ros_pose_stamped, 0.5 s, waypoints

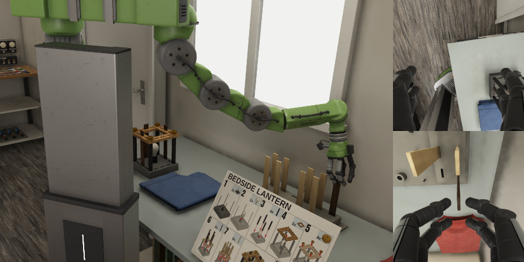R 332 -763 198, -13 -23 -97, 84 -54 2, 22, tips 18 -19 147, 18 19 147, -18 19 146, -18 -19 147. L 470 420 342, 0 0 -100, 75 -66 0, 126, tips 18 74 147, 18 -74 147, -18 -74 147, -18 74 147. Base. Camera -1037 -604 826, 90 26 -34, 29 -95 4
right_pose: {position: {x: 0.3318, y: -0.7626, z: 0.1979}, orientation: {x: 0.872, y: 0.472, z: -0.110, w: 0.071}}
right_gripper: {position: 0.0216}
right_thumb: {thumb_x: 0.0184, thumb_y: -0.0186, thumb_z: 0.1467}
right_index: {index_x: 0.0184, index_y: 0.0190, index_z: 0.1467}
right_middle: {middle_x: -0.0184, middle_y: 0.0189, middle_z: 0.1463}
right_ring: {ring_x: -0.0184, ring_y: -0.0188, ring_z: 0.1467}
left_pose: {position: {x: 0.4698, y: 0.4200, z: 0.3416}, orientation: {x: 0.911, y: 0.413, z: -0.002, w: 0.002}}
left_gripper: {position: 0.1261}
left_thumb: {thumb_x: 0.0184, thumb_y: 0.0740, thumb_z: 0.1466}
left_index: {index_x: 0.0184, index_y: -0.0741, index_z: 0.1465}
left_middle: {middle_x: -0.0184, middle_y: -0.0741, middle_z: 0.1465}
left_ring: {ring_x: -0.0184, ring_y: 0.0741, ring_z: 0.1465}
base: {forward: 0.0000, left: 0.0000, turn_left: 0.000}

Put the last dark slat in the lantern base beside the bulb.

right_pose: {position: {x: 0.3322, y: -0.7631, z: 0.1987}, orientation: {x: 0.871, y: 0.473, z: -0.110, w: 0.072}}
right_gripper: {position: 0.0118}
right_thumb: {thumb_x: 0.0184, thumb_y: -0.0136, thumb_z: 0.1467}
right_index: {index_x: 0.0184, index_y: 0.0140, index_z: 0.1467}
right_middle: {middle_x: -0.0184, middle_y: 0.0149, middle_z: 0.1463}
right_ring: {ring_x: -0.0184, ring_y: -0.0138, ring_z: 0.1467}
left_pose: {position: {x: 0.4697, y: 0.4211, z: 0.3413}, orientation: {x: 0.912, y: 0.411, z: -0.002, w: -0.001}}
base: {forward: 0.0006, left: 0.0008, turn_left: 0.000}
